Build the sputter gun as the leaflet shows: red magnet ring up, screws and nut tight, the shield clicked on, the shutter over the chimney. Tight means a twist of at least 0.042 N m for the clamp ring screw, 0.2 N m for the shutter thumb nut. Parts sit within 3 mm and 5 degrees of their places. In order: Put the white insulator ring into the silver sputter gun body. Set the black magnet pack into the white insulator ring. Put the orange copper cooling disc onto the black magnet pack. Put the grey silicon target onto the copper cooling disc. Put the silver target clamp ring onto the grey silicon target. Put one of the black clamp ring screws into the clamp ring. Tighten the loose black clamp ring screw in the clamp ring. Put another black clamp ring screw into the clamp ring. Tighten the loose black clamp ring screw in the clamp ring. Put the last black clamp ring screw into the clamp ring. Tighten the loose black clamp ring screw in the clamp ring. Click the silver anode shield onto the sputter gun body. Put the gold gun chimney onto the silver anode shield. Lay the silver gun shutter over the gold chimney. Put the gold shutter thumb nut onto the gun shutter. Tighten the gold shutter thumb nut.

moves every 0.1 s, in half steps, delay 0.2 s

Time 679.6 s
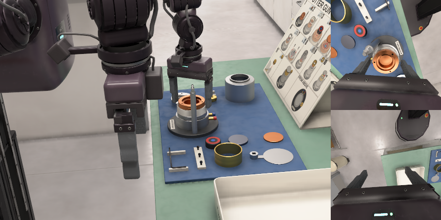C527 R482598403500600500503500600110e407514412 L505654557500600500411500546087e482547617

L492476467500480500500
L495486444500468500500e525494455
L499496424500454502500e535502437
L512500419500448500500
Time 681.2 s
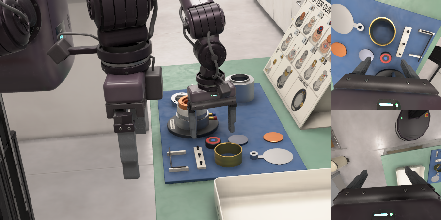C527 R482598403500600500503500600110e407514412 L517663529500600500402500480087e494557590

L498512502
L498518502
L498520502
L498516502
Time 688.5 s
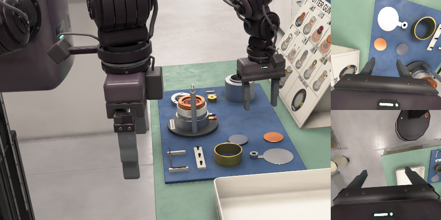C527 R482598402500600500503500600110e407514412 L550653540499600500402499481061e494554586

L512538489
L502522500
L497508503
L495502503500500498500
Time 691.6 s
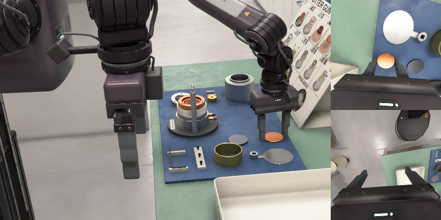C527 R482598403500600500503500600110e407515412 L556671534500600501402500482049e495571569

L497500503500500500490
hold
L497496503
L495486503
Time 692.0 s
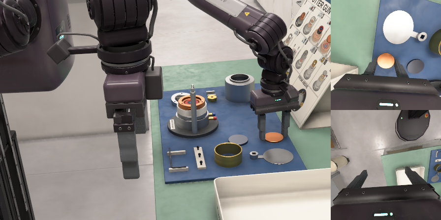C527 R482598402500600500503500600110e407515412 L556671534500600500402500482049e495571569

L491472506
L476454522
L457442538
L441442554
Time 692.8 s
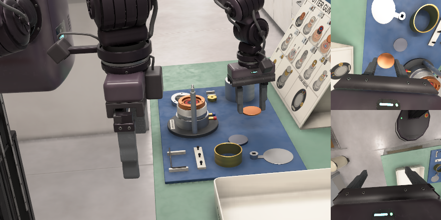C527 R482598403500600500503500600110e407515412 L541655547501600500402501482049e493557593

L405458534
L403464524
L404472518
L421494512
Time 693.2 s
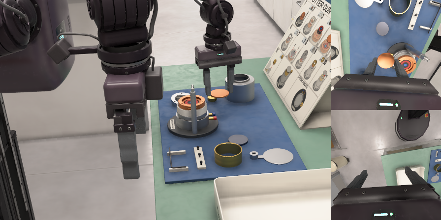C527 R482598403500600500503500600110e407515412 L521646555501600500402501482049e485550612

L443518509
L466528506
L486528503
L494516501
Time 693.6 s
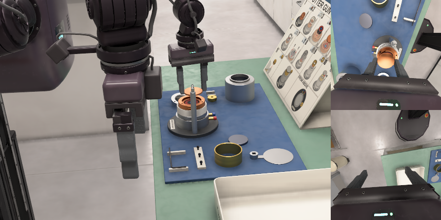C527 R482598403500600500503500600110e407515412 L506646557501600500402500482049e480550621

hold
hold
L498502502
L498506502
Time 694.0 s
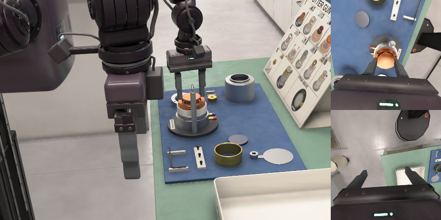C527 R482598403500600500503500600110e407515412 L505649557500600500402500482049e480552621

L498506502e502498500
L498504502498500498500e498498502
L498504502
hold
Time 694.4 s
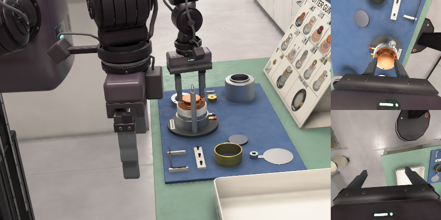C527 R482598403500600500503500600110e407514412 L505650557500600500402500482049e480552621

L498502502
hold
hold
L498500502
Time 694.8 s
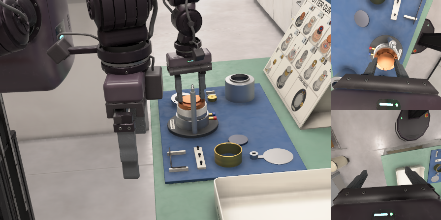C527 R482598403500600500503500600110e407514412 L505651557501600499402500482049e480552621

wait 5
L498500500
hold
hold
L498500502500500500513
hold
hold
hold
hold
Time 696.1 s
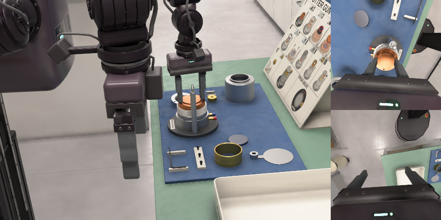C527 R482598403500600500503500600110e407514412 L505651557500600499402500482049e481553621

hold
hold
L498498500
L498492500
L498482502
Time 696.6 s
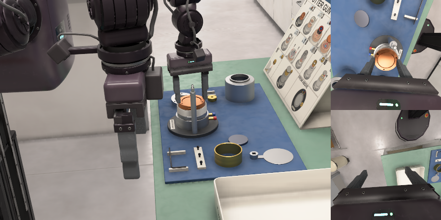C527 R482598403500600500503500600110e407514412 L505651557500600499402500482062e481553621

L512478499
L533478492
L557486481
L579496470500498500500
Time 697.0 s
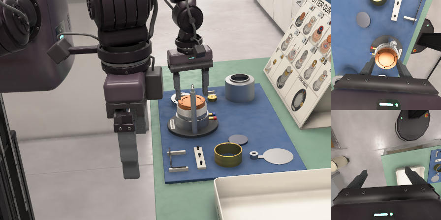C527 R482598403500600500503500600110e407514412 L506648557500600499402500482062e480551621

L586502452
L575504434
L555512426
L534526433502498500500e528516416
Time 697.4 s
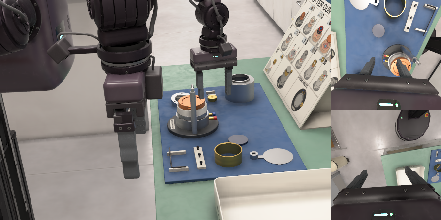C527 R482598403500600500503500600110e407514412 L523647550500600499402500481062e487551609

L522542450e521524430
L512556471500500498500e514534454
L506556488
L500542498
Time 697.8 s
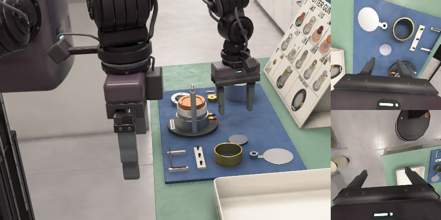C527 R482598402500600500503500600110e407514412 L533653535499600501402499480062e494555591

L498524500
hold
hold
hold
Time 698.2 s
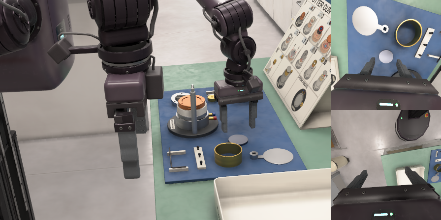C527 R482598403500600500503500600110e407514412 L533663533500600500402500480062e495560588

L498500502
L498504502
L497512503
L497520503
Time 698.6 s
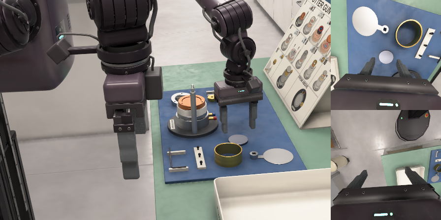C527 R482598402500600500503500600110e407514412 L533663533500600500402500480062e495561588

L496528501
L496528501
L497522503
L498512502
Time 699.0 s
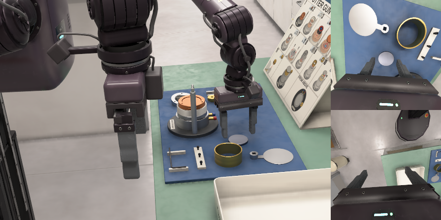C527 R482598403500600500503500600110e407514412 L533667533500600500402500480062e495563587

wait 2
L497498503500500500460
L497498503500500500460
L498498502500500500460
hold
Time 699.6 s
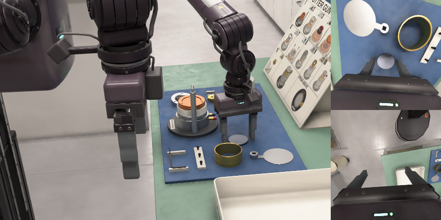C527 R482598403500600500503500600110e407514412 L533671533500600500402500480062e495565586

L498498502500500500460
L498498502498500500490
L498498502498500498490
L497500503500500498490
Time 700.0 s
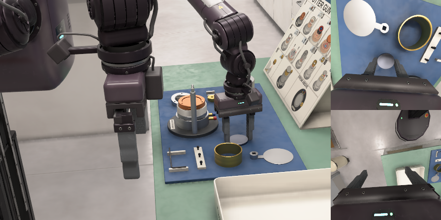C527 R482598403500600500503500600110e407514412 L533671533500600500402500480049e495565586

L496496501
L496486501
L498470502
L499444504
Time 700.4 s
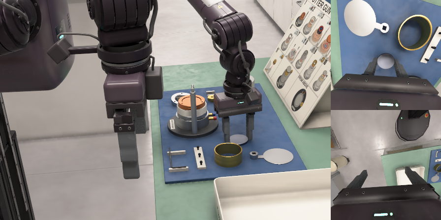C527 R482598403500600500503500600110e407514412 L533670533501600500402500480048e495565587

L495422507
L490414521
L480424537500500502500
L470448558
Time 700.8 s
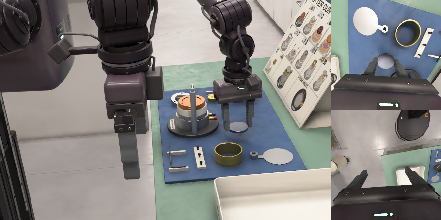C527 R482598403500600500503500600110e407514412 L533659533501600500402501480048e494558590

L459474575
L439488575
L423494567e463490574
L414498548e466492559
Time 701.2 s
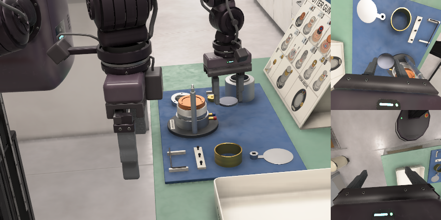C527 R482598403500600500503500600110e407514412 L527647545500600500402500480048e489551604

L416502529
L442508517
L469514509
L486510503
